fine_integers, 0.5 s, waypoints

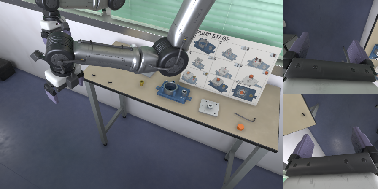R 277 -344 306, 10 11 -99, 98 14 12, 92. L 436 -46 321, 5 -24 -97, -100 -9 -3, 94. Base. Camera 624 460 798, -51 -45 -73, -66 75 0
27731,-34444,30573,20401,23703,2372,9245,43586,-4571,32148,22022,-20130,2989,9400,0,0,0

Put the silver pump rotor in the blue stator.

21141,-34381,27540,9592,29310,1804,7200,43562,-4573,32133,22028,-20128,2981,9400,3,-3,2
